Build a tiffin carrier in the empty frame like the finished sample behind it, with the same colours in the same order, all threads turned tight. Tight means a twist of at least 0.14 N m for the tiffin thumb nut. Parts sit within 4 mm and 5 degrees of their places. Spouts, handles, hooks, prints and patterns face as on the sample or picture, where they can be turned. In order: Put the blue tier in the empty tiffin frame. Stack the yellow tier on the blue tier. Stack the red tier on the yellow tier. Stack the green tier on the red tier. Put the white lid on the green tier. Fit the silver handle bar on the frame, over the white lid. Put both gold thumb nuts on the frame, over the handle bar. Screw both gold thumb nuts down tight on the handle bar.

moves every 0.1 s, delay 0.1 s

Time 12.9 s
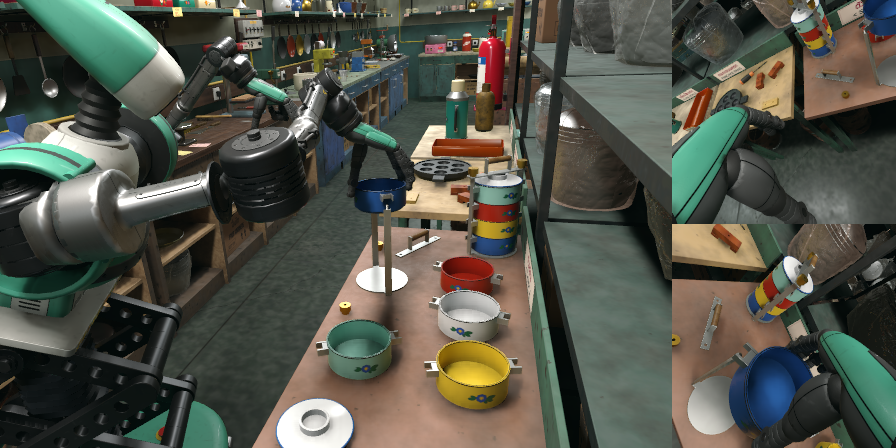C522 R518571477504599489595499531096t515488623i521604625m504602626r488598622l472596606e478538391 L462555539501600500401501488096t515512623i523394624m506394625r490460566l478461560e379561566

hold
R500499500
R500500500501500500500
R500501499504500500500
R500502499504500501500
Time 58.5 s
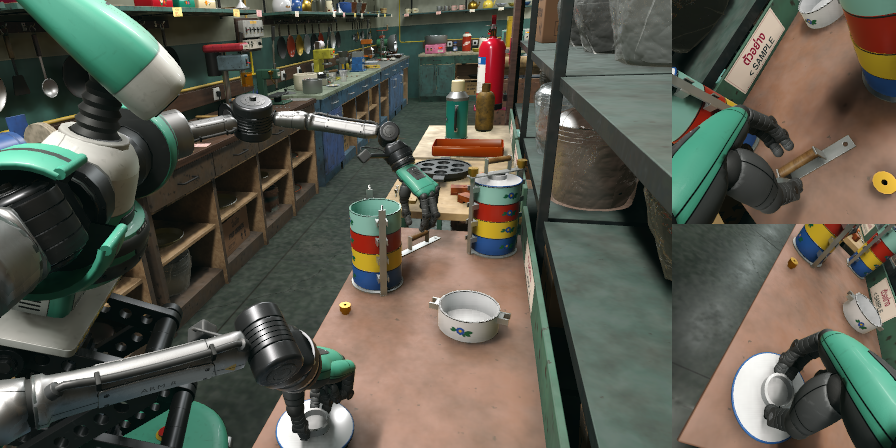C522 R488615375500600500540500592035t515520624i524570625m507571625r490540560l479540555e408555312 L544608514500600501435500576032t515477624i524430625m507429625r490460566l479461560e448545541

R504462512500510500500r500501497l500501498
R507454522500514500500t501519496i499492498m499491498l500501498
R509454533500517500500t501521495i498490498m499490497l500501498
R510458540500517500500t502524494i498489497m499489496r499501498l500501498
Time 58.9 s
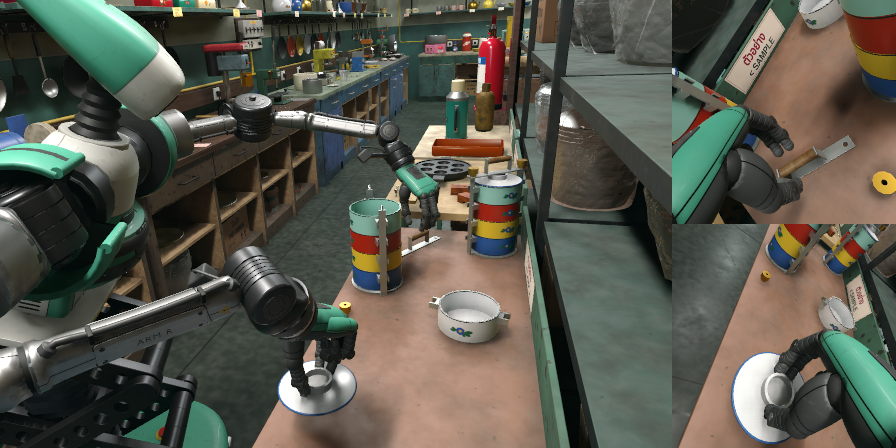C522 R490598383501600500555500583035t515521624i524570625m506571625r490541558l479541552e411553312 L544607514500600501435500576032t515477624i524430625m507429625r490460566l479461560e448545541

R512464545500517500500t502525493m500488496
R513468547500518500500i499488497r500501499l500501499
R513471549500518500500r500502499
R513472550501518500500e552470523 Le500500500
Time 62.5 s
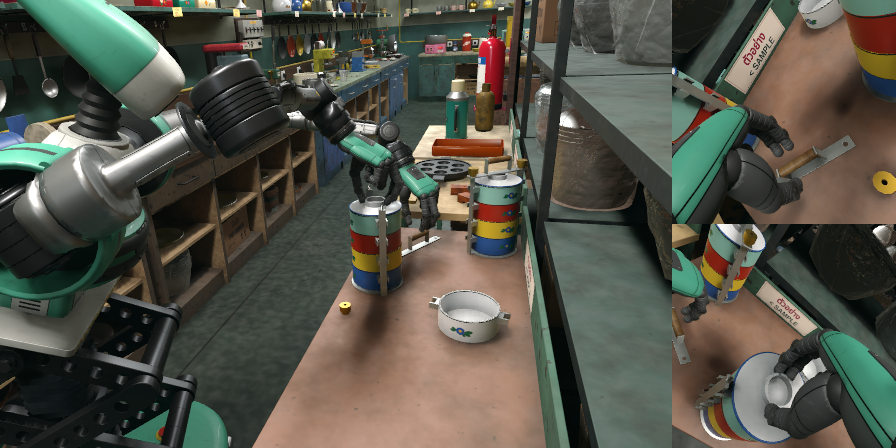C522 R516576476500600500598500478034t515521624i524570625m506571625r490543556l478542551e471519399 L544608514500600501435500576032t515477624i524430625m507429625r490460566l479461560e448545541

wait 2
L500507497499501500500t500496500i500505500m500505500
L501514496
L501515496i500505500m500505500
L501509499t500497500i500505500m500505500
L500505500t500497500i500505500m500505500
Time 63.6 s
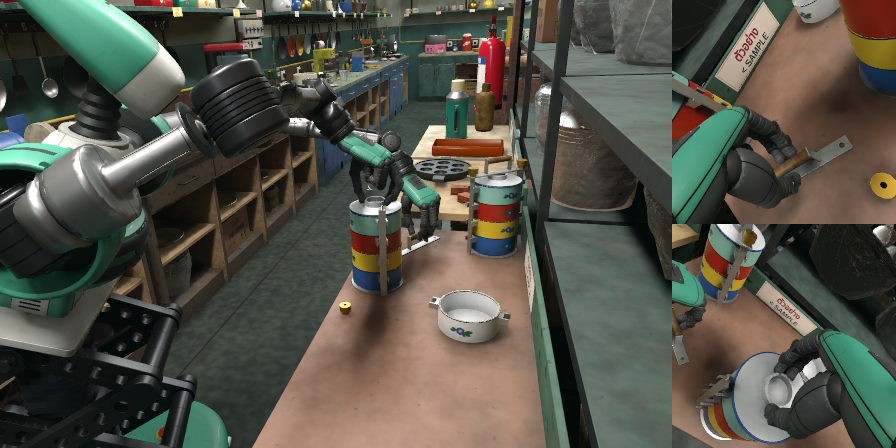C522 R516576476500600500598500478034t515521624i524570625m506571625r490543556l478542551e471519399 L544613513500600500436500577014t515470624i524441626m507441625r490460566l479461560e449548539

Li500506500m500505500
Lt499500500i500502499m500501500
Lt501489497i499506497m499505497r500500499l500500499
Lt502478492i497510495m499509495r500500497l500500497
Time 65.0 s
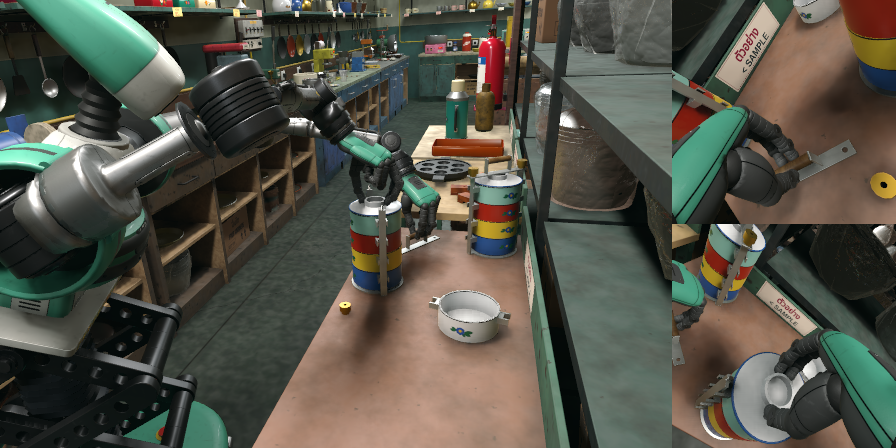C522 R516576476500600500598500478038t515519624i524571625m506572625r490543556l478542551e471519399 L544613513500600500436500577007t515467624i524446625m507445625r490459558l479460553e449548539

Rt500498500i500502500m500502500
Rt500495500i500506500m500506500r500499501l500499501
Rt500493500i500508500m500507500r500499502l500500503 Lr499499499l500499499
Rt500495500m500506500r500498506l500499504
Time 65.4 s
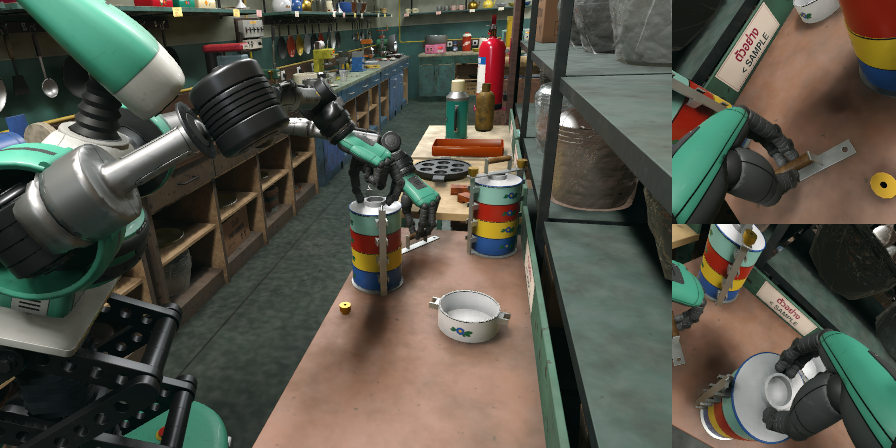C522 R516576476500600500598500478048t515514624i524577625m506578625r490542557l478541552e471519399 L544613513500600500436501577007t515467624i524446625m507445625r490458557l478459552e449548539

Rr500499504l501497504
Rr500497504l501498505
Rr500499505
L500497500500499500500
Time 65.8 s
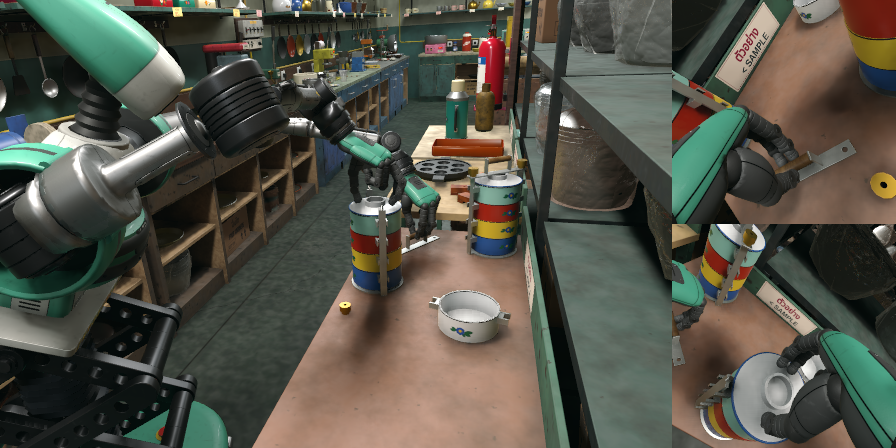C522 R516576476500600500598500478054t515512624i524581625m506581625r490539563l478539558e471519399 L544613513500600500436500577007t515467624i524446625m507445625r490458556l478458551e449548539

R500499500t500501500r500501503l500500502 L500487500499497500500
R500498500 L500474500499494500500
R499497500 L500459500500488500500
R499495499 L499448499500483500500
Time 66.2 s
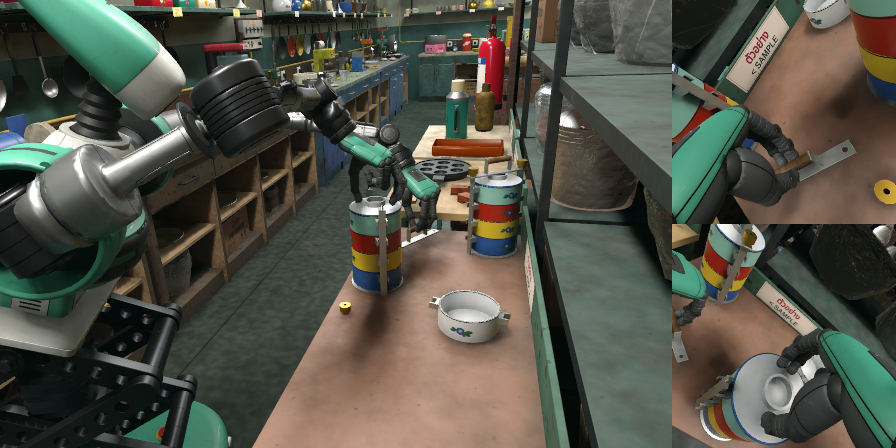C522 R516575476500600500598500478053t515513624i524581625m506581625r490540566l478539560e471519399 L544604513500600499429501571007t515467624i524446625m507445625r490458556l478458551e447543542

R499485499 L499441498500481499500
R498474496500501500500 L498440497500480500500
R490469483500504500500e494483485 L496441493500480500500
R481471467500506500500e493478472 L493443487500480500500
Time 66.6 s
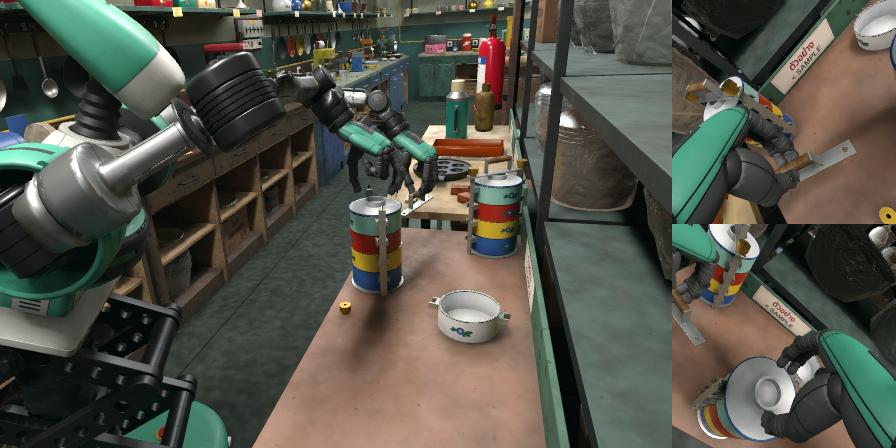C522 R515567474500600500597500476053t515513624i524581625m506581625r490540566l478539560e470515396 L543581512501600499413501549007t515467624i524446625m507445625r490458556l478458551e441528544

R474482455500508500500 L487448478500480500500
R472495451500508500500 L482453471500480500500e485468495
R473516454500508501500 L476466463500480501500e487478497
R477532461500507501500 L473477457500480500500e491486498
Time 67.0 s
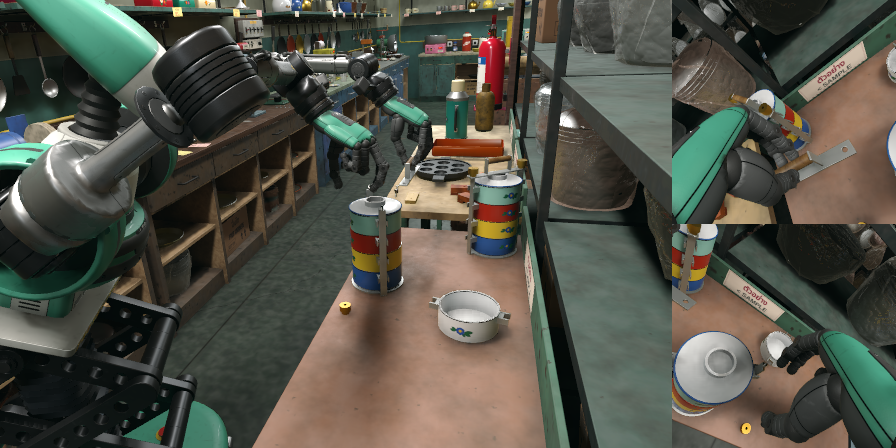C522 R504565456501600500594499466053t515513624i524581625m506581625r490540566l478539560e467510380 L536563501501600500403501523007t515467624i524446625m507445625r490458556l478458551e435515542

R483547472500507501500 L471487453500479500500e496489495
R488554481500508501500 L470492452499479500500e501491492
R493559489499508501500 L471497454499481501500t505473488e508496489
R496559494499507500500 L474501458500483501500e511497487
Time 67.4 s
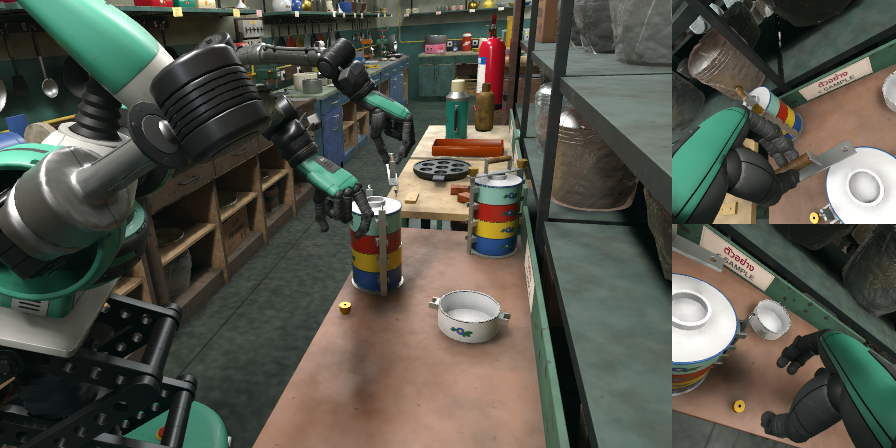C522 R499585447500600500590500456053t515513624i524581625m506581625r490540566l478539560e470517376 L523559483501600500400501495007t516467624i524445625m507445625r490458556l478458551e435511540

R498559498500507500500 L482506470500487501500e512502490
R499555499500507500500 L489506481500492500500e510505494
R499545500500506500500 L494505492499496500500e506505498
R499532500500504499500 Le503504500
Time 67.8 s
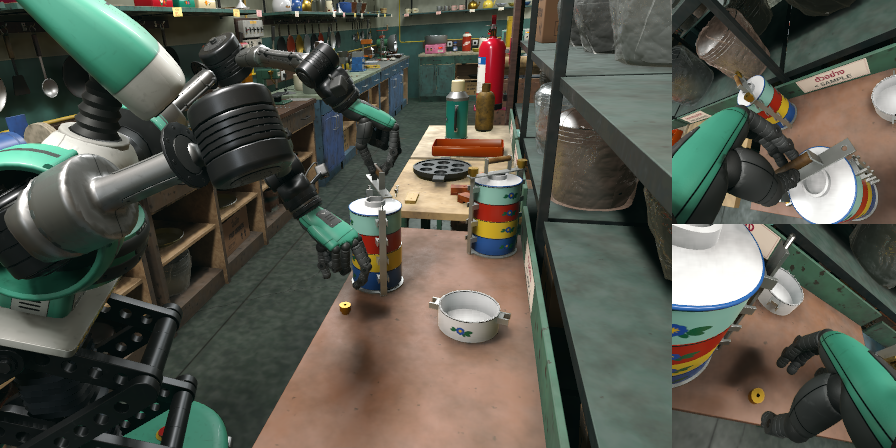C522 R498608447500600500585500448053t515513624i524581625m506581625r490540566l478539560e475526382 L518562474501600500402501482007t516467624i525445625m507445625r490458556l478458551e438512537

R499516500
L499500500500500501500
hold
hold
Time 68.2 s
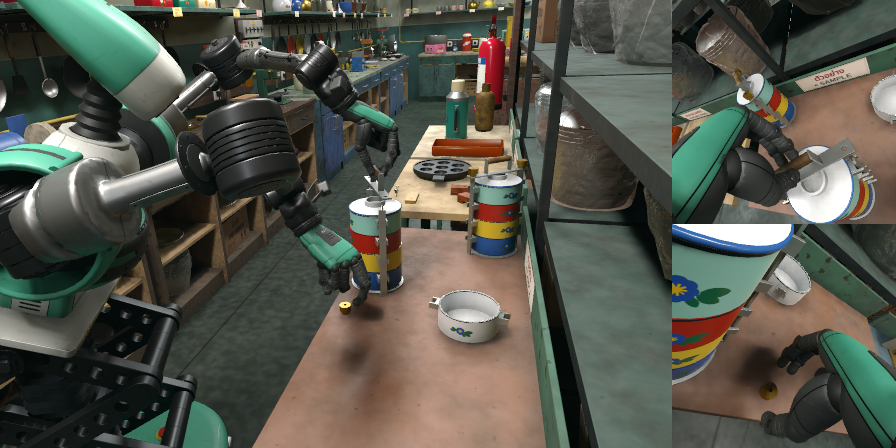C522 R498612447501600500584500446053t515513624i524581625m506581625r490540566l478539560e476528383 L518562474500600500402500482007t516466624i525445625m507445625r490458556l478458551e439513537

hold
L499501500500501499500
L497503499501502499500
L495504499501503499500
L496504499
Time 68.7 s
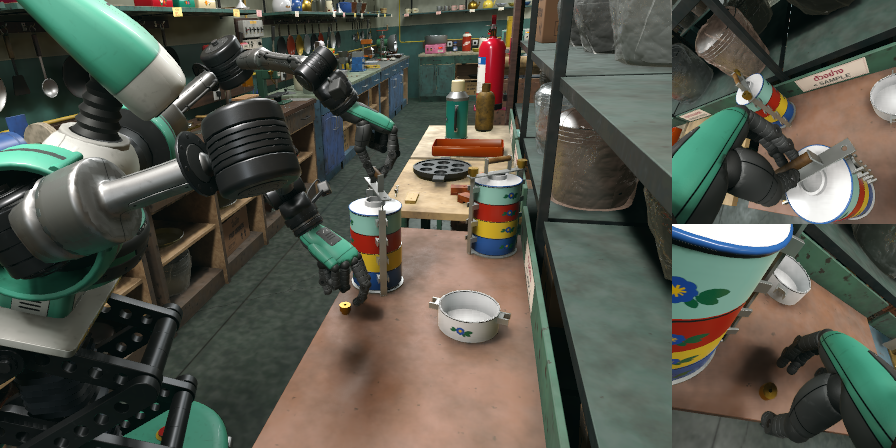C522 R498612447501600500585500447053t515513624i524581625m506581625r490540566l478539560e476528383 L517563474501600500401501483007t516466624i525445625m507445625r490458556l478458551e438513538

L498504500500502500500
L499505500
L500506500
L500506500
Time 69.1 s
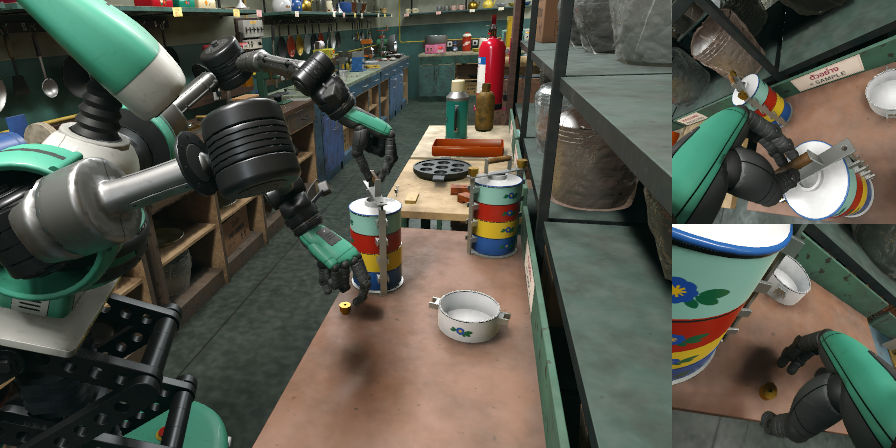C522 R498612447501600500585500447053t515513624i524581625m506581625r490540566l478539560e476528383 L516565474501600501401501486007t516466624i525445625m507445625r490458556l478458551e438514538

L499505500
L499504500
hold
hold
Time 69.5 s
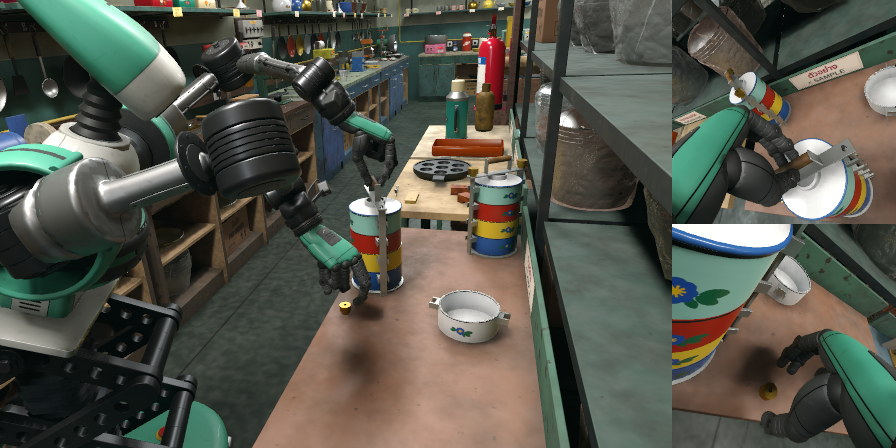C522 R498612447501600500585500447053t515513624i524581625m506581625r490540566l478539560e476528383 L516567474501600500401501486007t516466624i525445625m507445625r490458556l478458551e438514538

hold
Lt502483495i497509497m498508497
Lt500497499i500502499m500501499
Lt500501500i500499500m500499500
Lt501501500i500498500
Lt500501500i500498500m500498500
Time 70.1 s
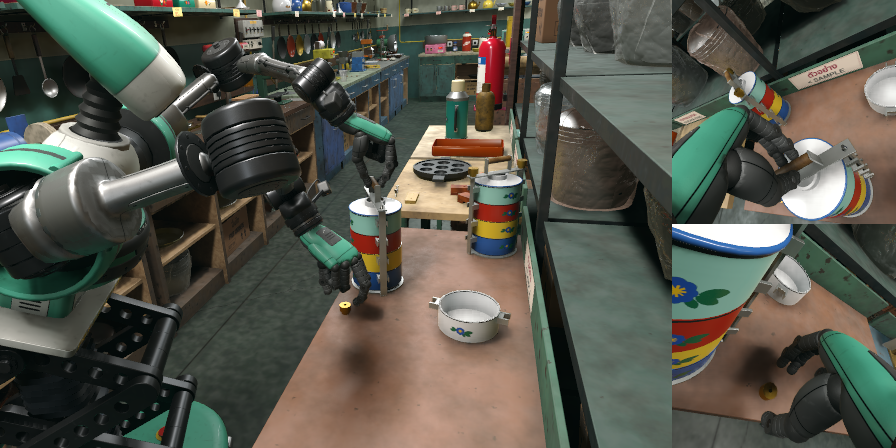C522 R498612447501600500585500447053t515513624i524581625m506581625r490540566l478539560e476528383 L516567474501600500401501486010t516469624i525444626m507443625r490458556l478458551e438514538

Lt500502500i500498500m500498500
Lt500507500i500491500m500491500r500501502l500501502
Lt499511500i500486500m500486500r500501504l501502503
Lt499511500i499485500m500486500r501503505l501502505
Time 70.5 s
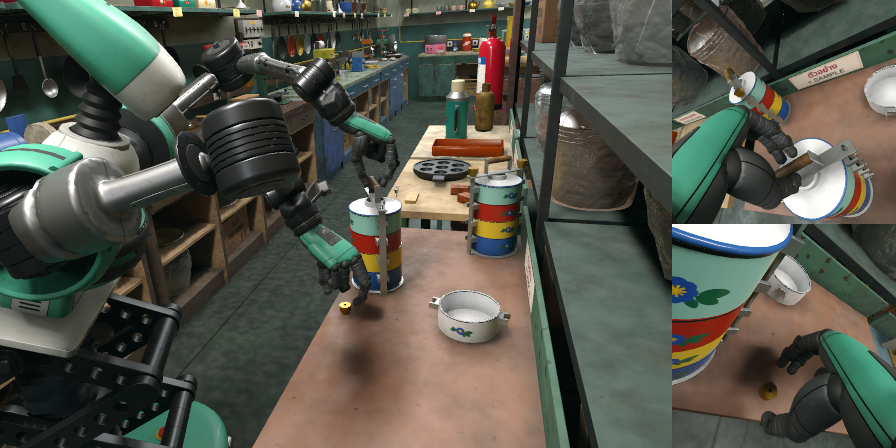C522 R498612447501600500585500447053t515513624i524581625m506581625r490540566l478539560e476528383 L516567474501600500401501486025t516475624i524435626m507435625r490459558l478459553e438514538

Lt499506500m499491500r500501506l500501503
Ll500500502
Li500499500r500499503l500500502
Lr500500502
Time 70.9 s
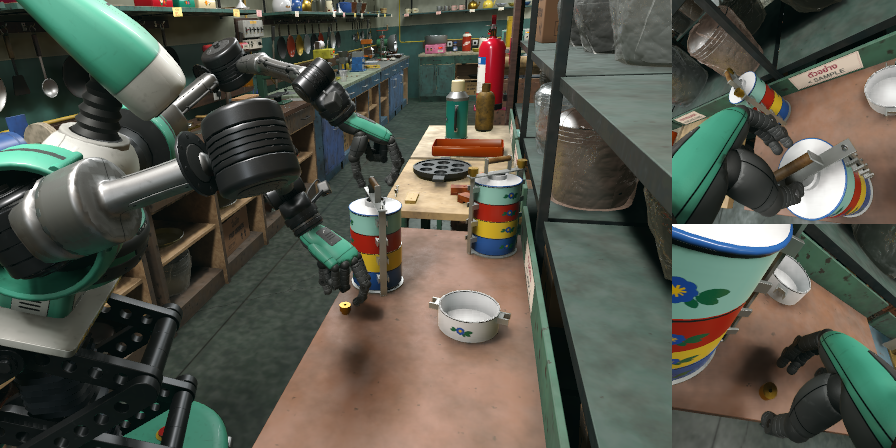C522 R498612447501600500585500447053t515513624i524581625m506581625r490540566l478539560e476528383 L516567474501600500401501486041t515481624i524425626m506426625r490460564l478461557e438514538

Lr500500502l501500502
L500498500
L500497500l501500502
L500492500
L500483500
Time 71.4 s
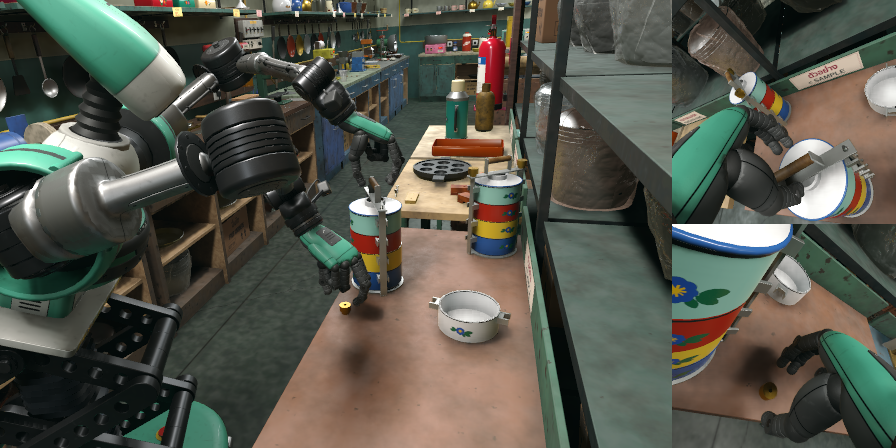C522 R498612447501600500585500447053t515513624i524581625m506581625r490540566l478539560e476528383 L516566474501600501401501486041t515481624i524425626m506426625r490460566l479461559e438514538

L500475506499500500500
L500474522498500499500
L501481540497500499500
R500500500 L502494551496500500500
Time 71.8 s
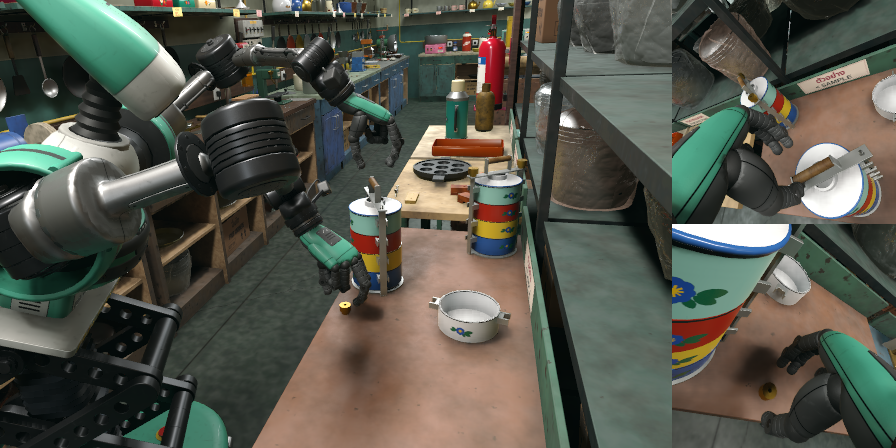C522 R498612447501600500585500447053t515513624i524581625m506581625r490540566l478539560e476528383 L517557482502600498401502486041t515481624i524425626m506426625r490460566l479461560e433513543

L502509554496500500500e478523531
L502521552496500500500
L501530546496501500500
L500540537496501500500
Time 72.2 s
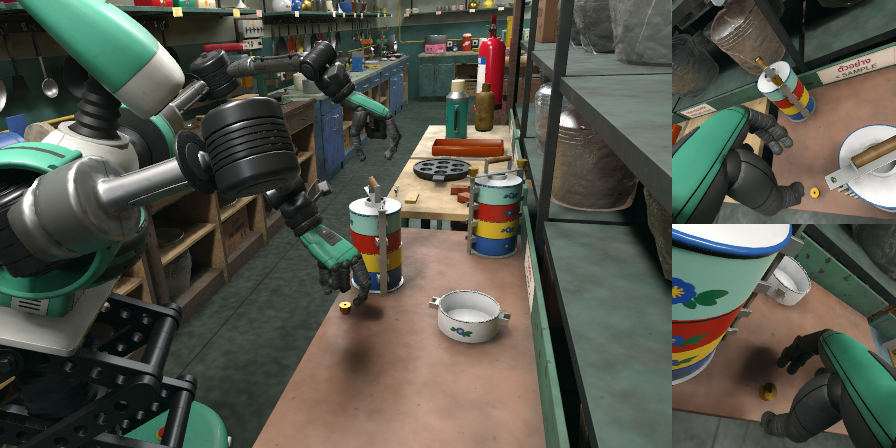C522 R498612447501600500584500447053t515513624i524581625m506581625r490540566l478539560e476528383 L518563502502600492401501486041t515481624i524425626m506426625r490460566l479461560e425523554

L500548528496500500500
L500552520496500499500
L500554513496500499500e494524510
L499555507496501499500
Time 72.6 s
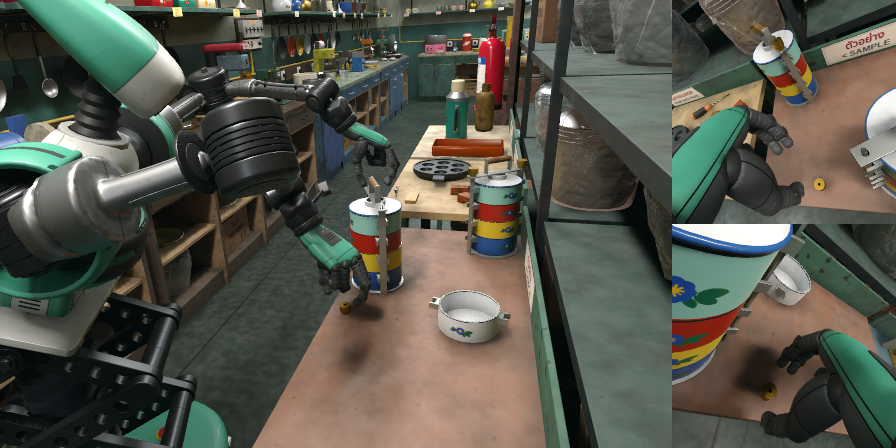C522 R498612447501600500585500447053t515513624i524581625m506581625r490540566l478539560e476528383 L519584511502599486401500487041t515481624i524425626m506426625r490460566l479461560e420532560

L499556504496501500500
L499555502496500499500
L498550501496500499500
L498538500
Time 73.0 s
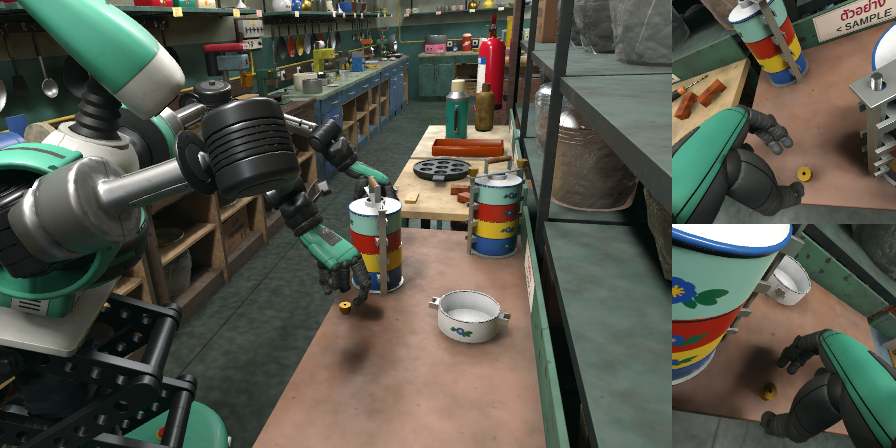C522 R498612447501600500585500447053t515513624i524581625m506581625r490540566l478539560e476528383 L519606512502598480401500487041t515481624i524425626m506426625r490460566l479461560e421539561

L500524500498500500500
L500511500
hold
hold
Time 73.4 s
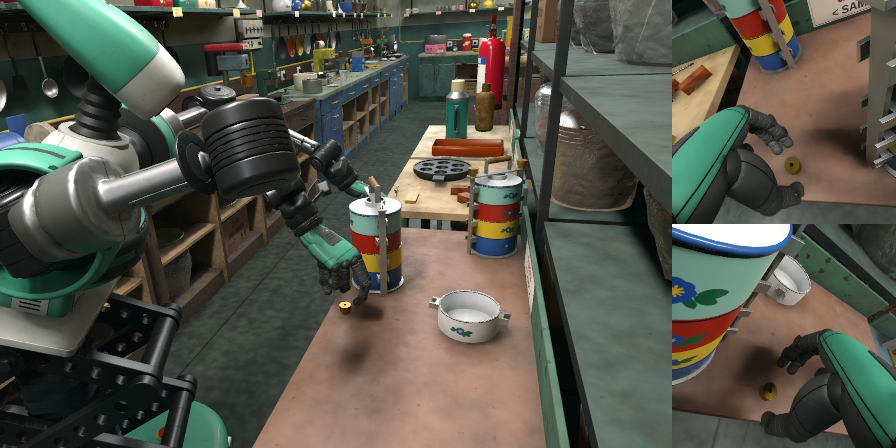C522 R498612447501600500585500447053t515513624i524581625m506581625r490540566l478539560e476528383 L519613512502598479401500487041t515481624i524425626m506426625r490460566l479461560e422541561

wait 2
R500507501t500505500i500495500m500496500 L502507500t500496500i500506500m500505500
R500515501m500495500 L504513500t500495500e508498496
R501516501t500505500i500495500m500495500 L503515501i500506500m500505500
R500511500t500504500i500495500m500495500 L502509501t500496500i500506500m500505500
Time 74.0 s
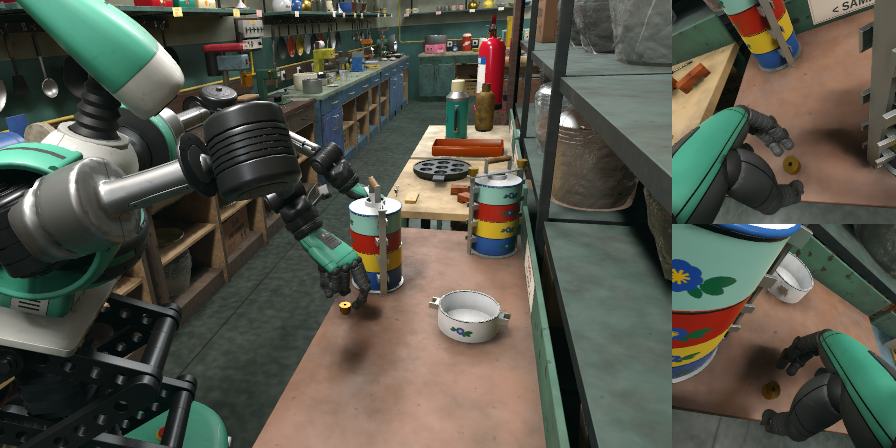C522 R498616447500600500584500447045t515517624i524576625m506577625r490540566l478539560e476531384 L520616512502598478401499487032t515477624i524431626m506430625r490460566l479461560e425540559

Rt500504500i500495500m500495500 Lt500497500i500506500m500505500
Rt499504500i500496500m500495500 Lt500497500i500507500m500505500
Rt499504500i500496500m500495500 Lt500496500i500507500m500505500
R500500500t500504500i500496500m500495500 Lt500496500i500507499m500505500
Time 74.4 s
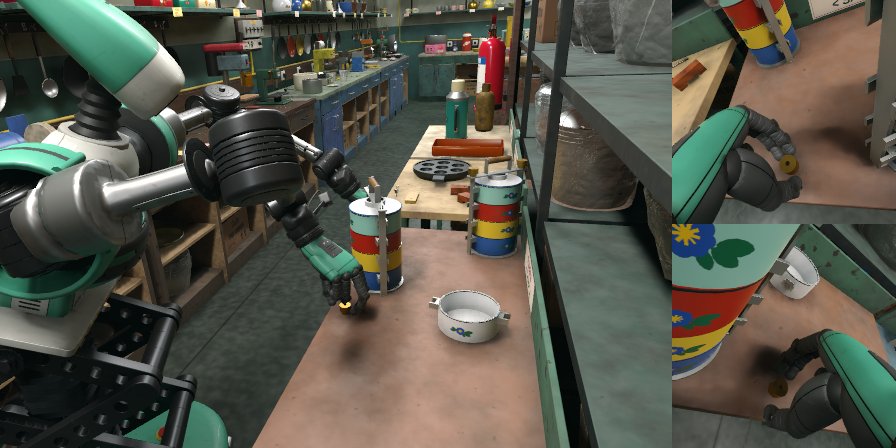C522 R498618447501600500584500447035t515521624i524571625m506571625r490540566l478539560e477532385 L520618513502598479401500487022t515474624i524438626m506436625r490460566l479461560e425541559

Rt500504500i500496500m500495500 L499500500t500496500i500507499m500505500
Rt500504500i500496500m500495500 Lt500501500i500502500m500505500
Rt500504500i500496500m500495500 Lm500505500
Rt500505500i500496500m500495500 Lt500496499i499503499m500501499
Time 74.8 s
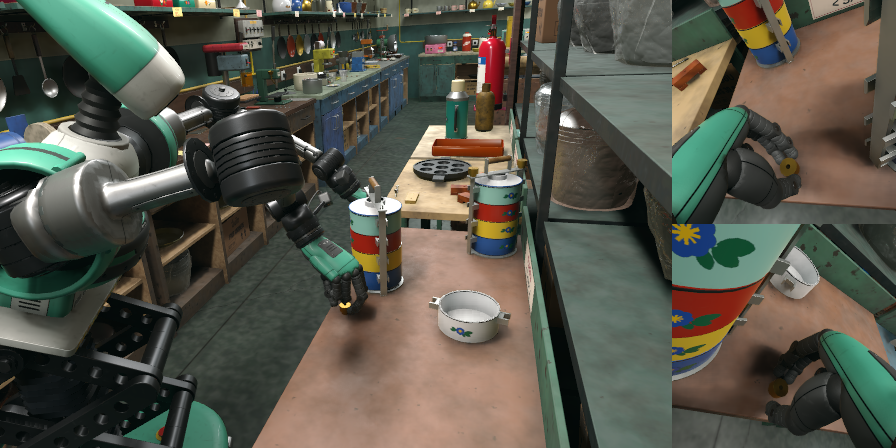C522 R498618447501600500584500447025t515526624i524566625m506565625r490540566l478539560e477532385 L520618513502598479401500487017t515473625i524442626m506441626r490460566l479461560e425541559

Rt500505500i500496500m500495500 Lt501489498i499505498m500502498r500500498l500500499
Rt500505500i500495500m500495500 Lt501487497i499505498r500500497l500500497
Rt500499500i500495500m500499500 Lt501488497i499506498m500504498
Rt500499500i500495500 Lt501488497i498507498m500505498r500500497l501500497
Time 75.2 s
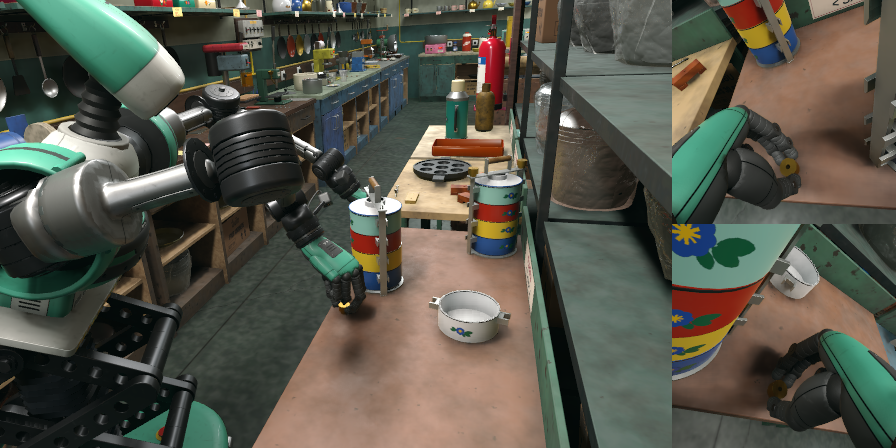C522 R499618447501600500584500447016t515529625i524561625m506560626r490540566l478539560e477532385 L520618513502598479401500487014t515471624i524443626m506441625r490460564l479461558e425541559

Rt500503499i499500500m500498499 Lr500500497
Rt501511497i499499499m500495498r500500499l501500499 Ll501499498
Rt501515496i499497498m500494497r500500497l501500497 Lr500500497l500500498
Rt501512497m500495498
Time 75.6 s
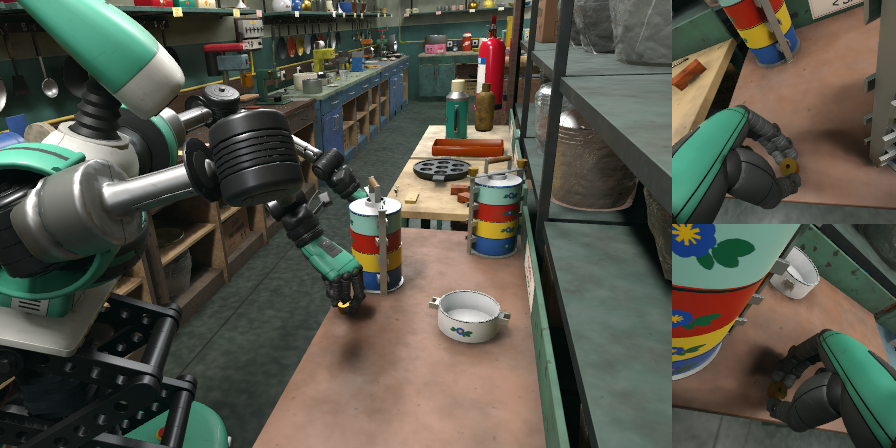C522 R498618447501600500584500447015t515530624i524560625m506560625r490540565l479539559e477532385 L520618513502598479401500487014t515471624i524443626m507441625r490460561l479460555e425541559

Rt500512497i499495498m500493497r500500497l501500497 Lr500499497l500500498
Rr500500497l501500498
Rl500500498
Ri499496499r500500497l500500498 Lr500499498l500499499
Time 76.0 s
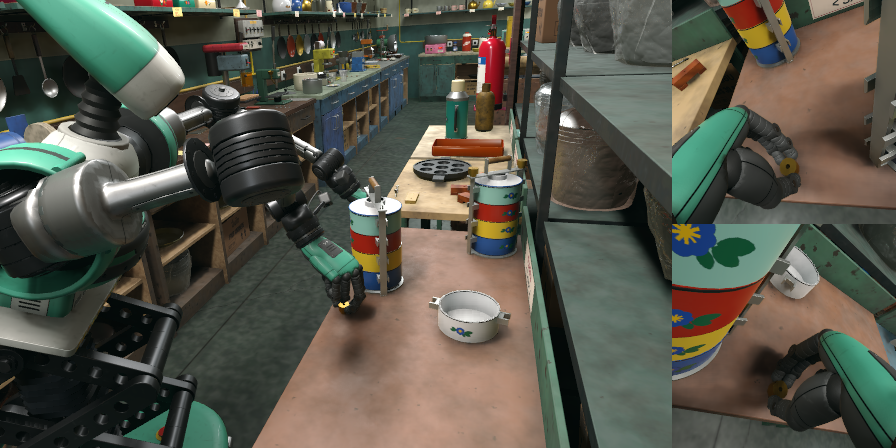C522 R498618447501600500584500447014t515531624i523559625m507560625r490540561l479539556e477532385 L520618513502598479401500487014t515471624i524443626m507441625r490459558l479460553e425541559

hold
Rr500501497l500501498
Lr499499499l500499499
R500498500 L500498499
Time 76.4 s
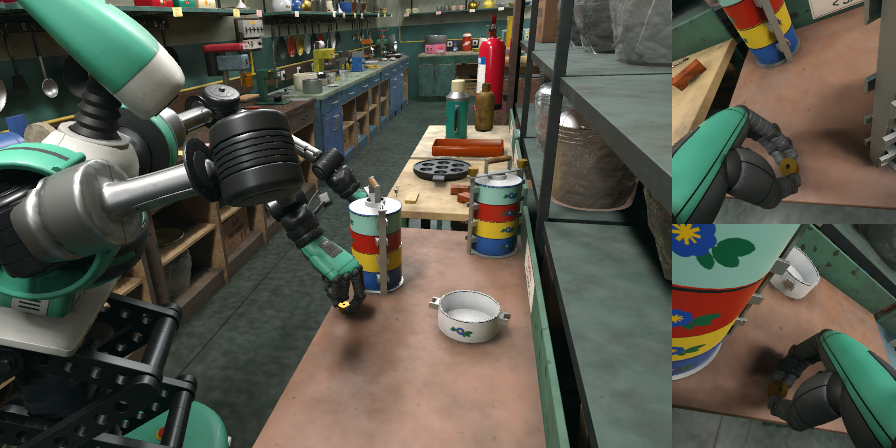C522 R498618447501600500584500447014t515531624i523560625m507560625r490541558l479540553e477532385 L520618513502598479401500487014t515471624i524443626m507441625r490458556l478459552e425541559

R500489500500497501500t501511497r499501498l500501498 L500489499500499500500
R500477500500492501500 L500478500500497500500
R500462500500484500500e492475480 L500463500500492499500
R500453500500476500500m499493497r500502499l500501499e488471471 L500453499501489500500e495494501
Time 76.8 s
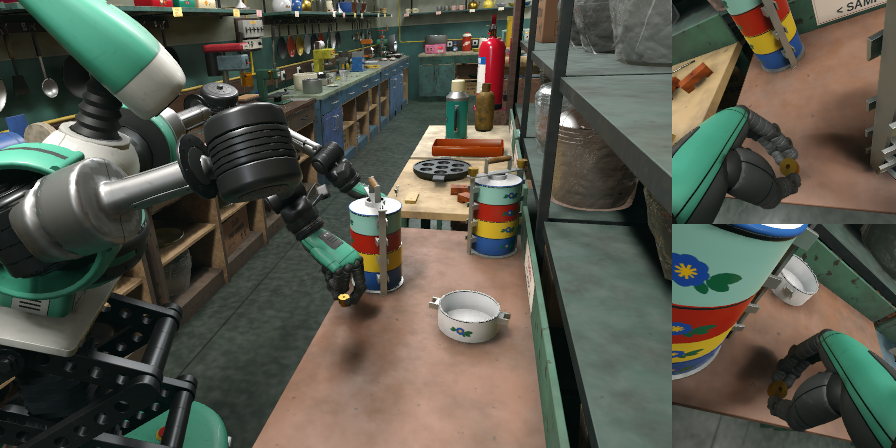C522 R499610447500600500590500456014t515531624i523560625m507560625r490542556l478541551e475527380 L520610513504598479402500482014t515471624i524443626m507441625r490458556l478458551e423538560

R500447500500472500500t501513497i500495499m499492497e485472464 L500447499501487500500r500499500e495484500
R501446500501471500500t501515496i499494498e483477461 L499446499500487500500t501486497i499508497m499506498
R502446501501471500500t501516495i499493498m499491496 L499446497500486500500t501485496i498509497m499507497
R504446503500471500500 L499447495500486501500t501484496
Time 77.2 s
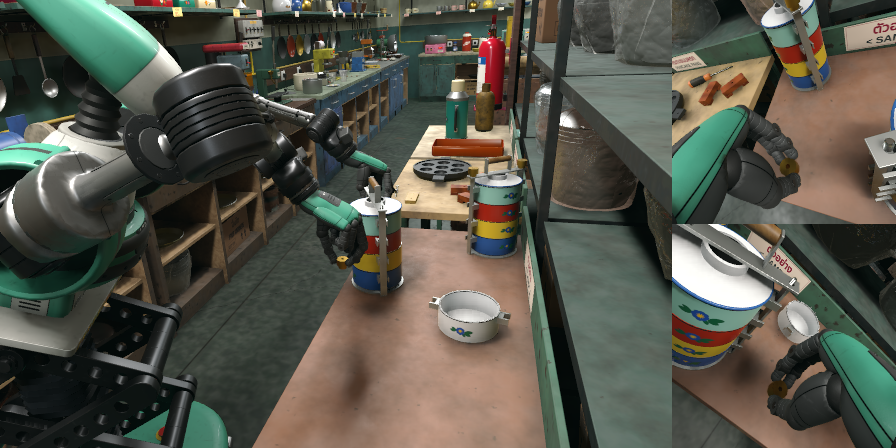C522 R499588447500600501600500495013t516531624i524559625m506560626r490543555l478542550e468517366 L520589512508598480407500464013t515471624i524443626m506441625r490457556l478458551e421532559

R508447506500471500500 L499447491500487500500
R513450509500471500500e490496481 L498449486500487500500
R522458515500471500500e497500493 L495455475500487500500
R530467521500471500500e505505505 L493464466500487500500
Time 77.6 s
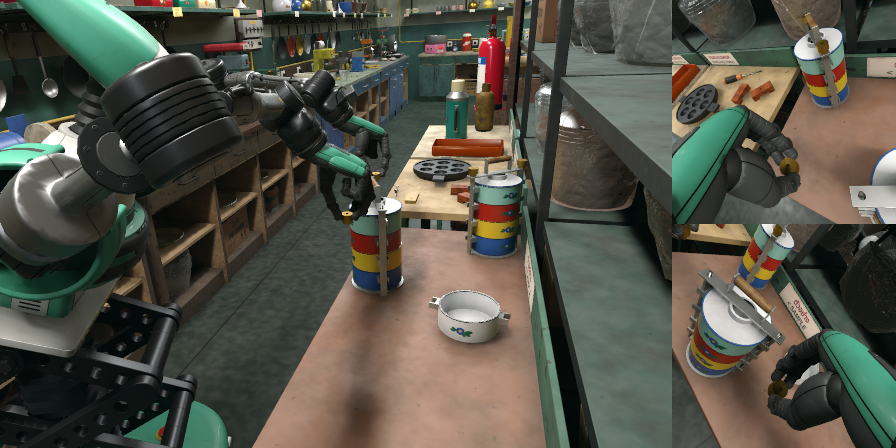C522 R504568451500600500594500535013t516532624i524559625m505560625r490543555l478542550e464515358 L519569506511598482415500447013t515470624i524443626m506441625r490457556l478458551e423522555

R534482524500473500500e511511513 L492479461500488500500
R533494524500476500500e513513517 L492492462500489501500
R525504518500483500500 L494503471500492501500
R515507511501489499500 L496505483500495500500
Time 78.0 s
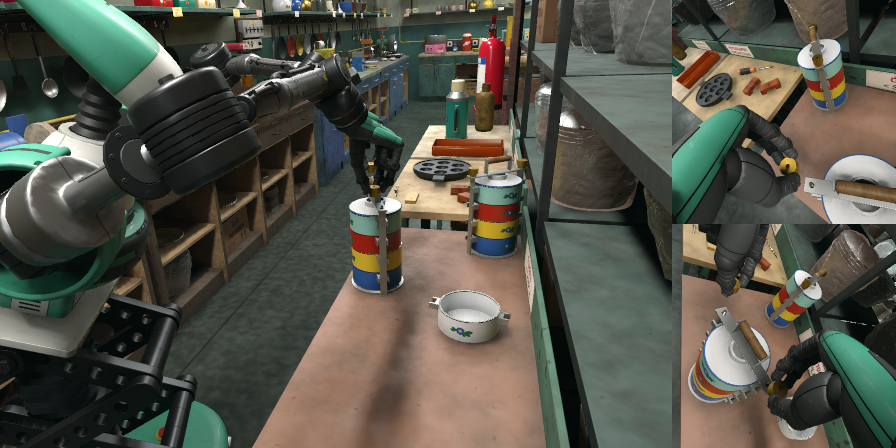C522 R517564460500600500577500563013t516532624i524559625m505560625r490543555l478542550e469519364 L515564492513598484424500435013t515470624i524443626m506441625r490457556l478458551e430515546

R505507505501494499500 L497505493
Rt500515496 L499502498500499500500
R499500500500500500500 L500500500
hold
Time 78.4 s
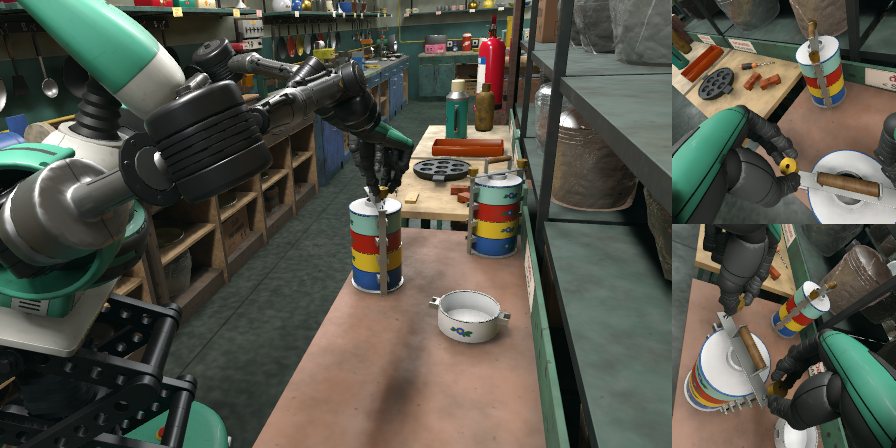C522 R518565461501600501574499567013t515531624i524559625m505560625r490543555l478542550e470521364 L515565490514598484426500433013t515470624i524443626m506441625r490457556l478458551e431514545

hold
R499502499 L499502500
R499503499 L498504500
R499504499 L498506499
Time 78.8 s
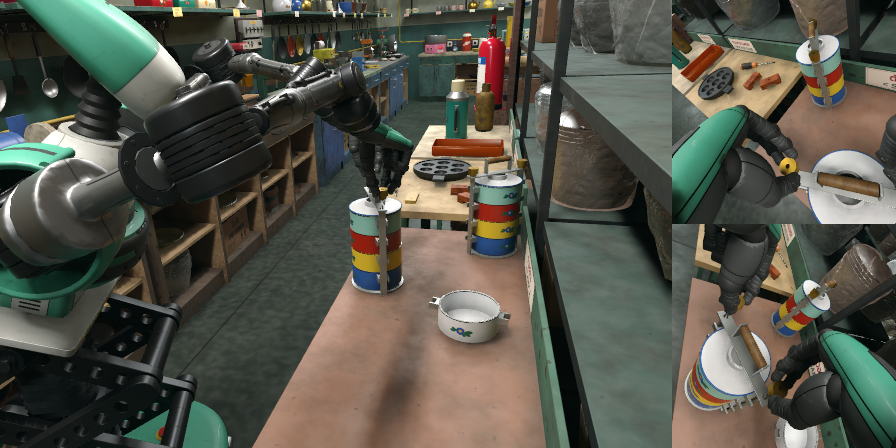C522 R518566461500600500574499567013t515531625i524559625m505560625r490543555l478542550e470522364 L515566490514598484426500433013t515470624i524443626m506441625r490457556l478458551e431514545

R499504499 L498505499
R499505499 L498505500
R499505499 L499505500
R499505499 L500505500
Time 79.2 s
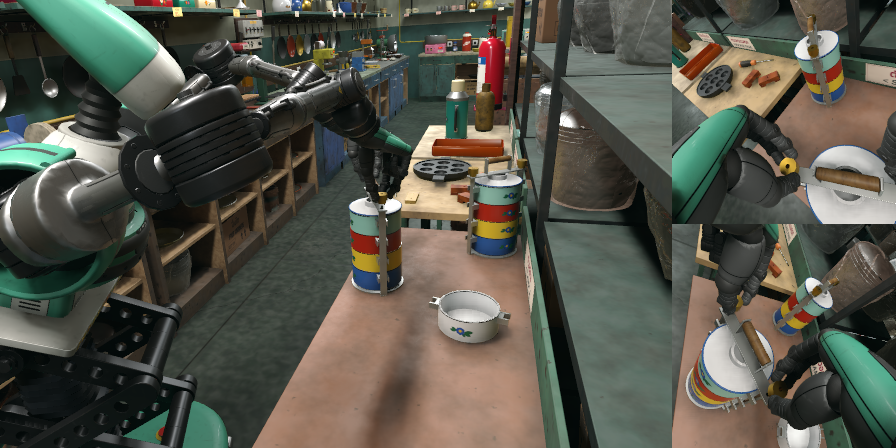C522 R518568460500600500574499567013t515531625i524559625m505560625r490543555l478542550e470523363 L514569490514598484426500433013t515470624i524443626m506441625r490457556l478458551e432515545

R500505500 L500505500
R500504500 L499504500
hold
hold
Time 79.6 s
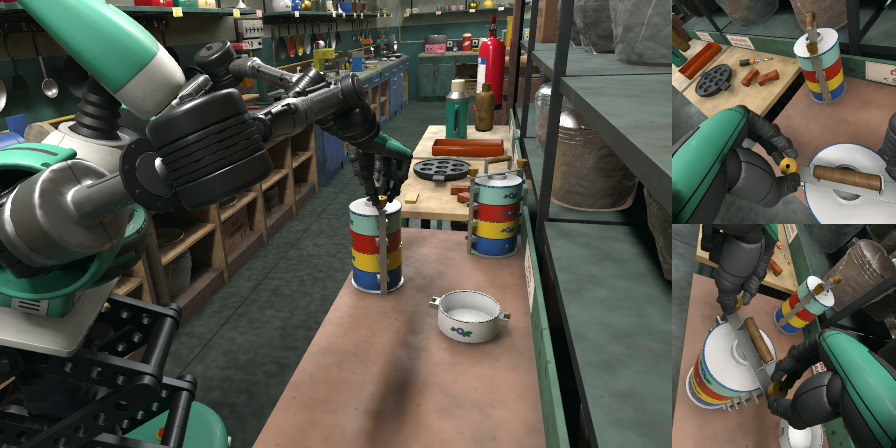C522 R518570460501600501574499567013t515531625i524559625m505560625r490543555l478542550e470523363 L514570490514598484426500433013t515470624i524442626m506441625r490457556l478458551e432515546

hold
L500500500500509500500t500487496i499509497m500506498
R499501499t500514495i499495498 L500500499501521500500t500489497i499508497m500505498e490513515
L501501499500537500500t500491497i499507497m500504498
L502502499500549501500t499493498i499505498m500503499
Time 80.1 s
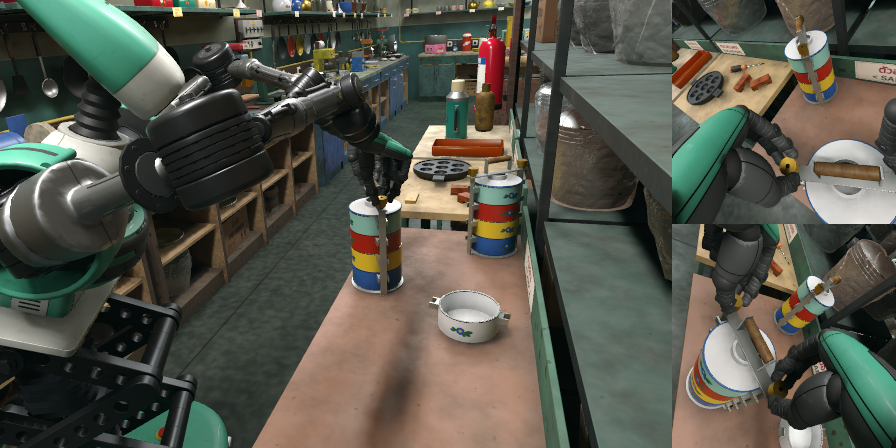C522 R518570460501600501574499567013t515531624i524559625m505560625r490543555l478542550e470523363 L514570490511598482414500448013t515470624i524443626m506441625r490457556l478458551e428520551

R500501500501505501500t500517495i499493498m500490496 L502501500500553500500t500492498i499505498m500504499
R500501500502513502500t501523492i498490496m500487494 L502501500500552500500t500488497i498507498m500505498
R500501499504521503500t502524491e497490504 L502501499499550500500t501483495i497509497m500508497e503523507
R500501498506533504500t503523492 L502502499499549500500m500507497
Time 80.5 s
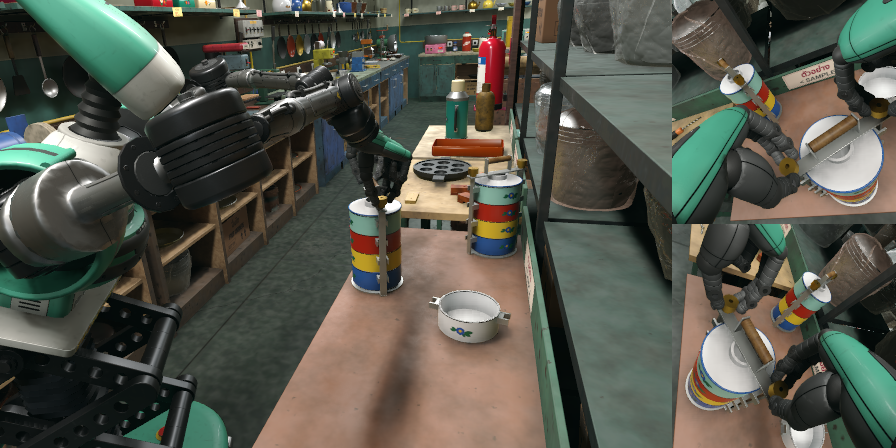C522 R518570460499600503581499558012t513532624i524558625m506560625r490543555l478542550e470522364 L514570490496598481402499518013t514470624i524444626m506442625r490457556l478458551e425528556

R500501498508544504500 L501502499499547500500
R499501498508551502500e498484523 L501501499499537500500t501484496m500506498
R499500499506554500500 L501502499499524500500t500485496
R499500500503555500500t503522493i499492497m500488495e498483545 L500502499499511500500i499508497m500505498
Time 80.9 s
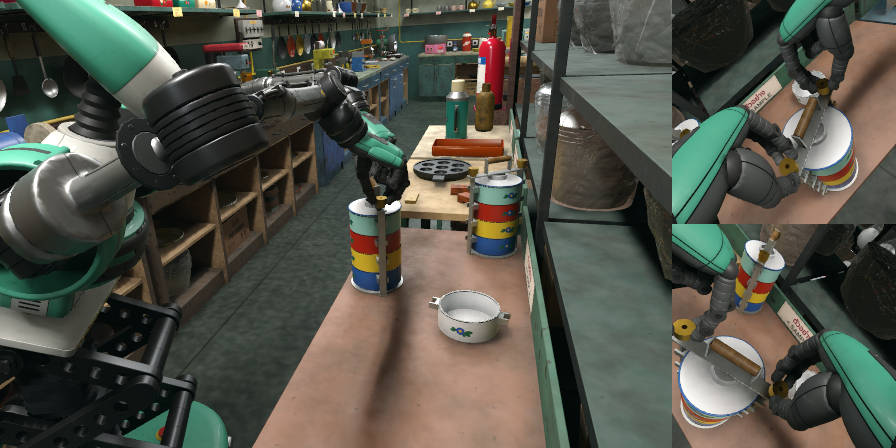C522 R518570460500599515600500501012t514532624i523558625m506559625r490543555l478542550e469515372 L514570489486598485427500568013t515470624i524444626m506442625r490457556l478458551e432533554

R499500501501555500500 Lt500486496i499507497
R499500501500554500500 Lt500488496m500504498
R499500502500549500500t503520493m499489495e498503552 L500502500t500489497i498506498
R499500502500536500500t503519494i498494498m499490496
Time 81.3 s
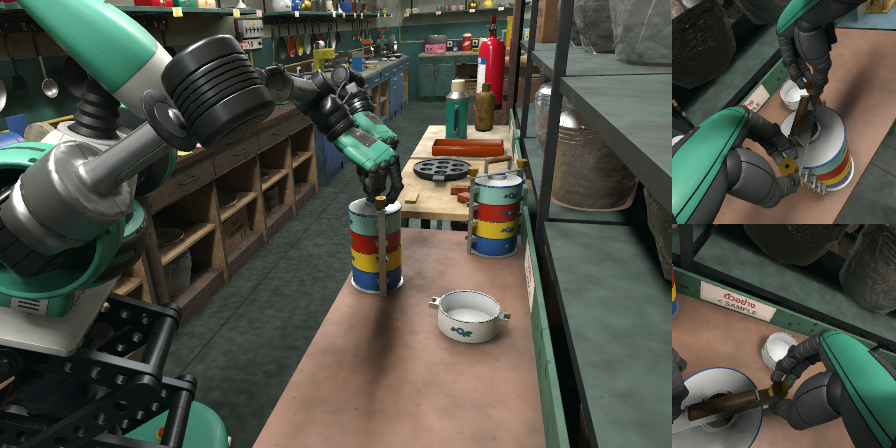C522 R518570460511599513573501432012t514532624i524558625m506560625r490543555l478542550e469513392 L514570489486598485431501572013t515470624i524444625m506442625r490457556l478458551e432533553

R499500502500523500500t503517494 Lt501484495i498508497m500506498
R500500501500511500500t503516495 Lt501481494i498510496m500507497
hold
Rt502517495
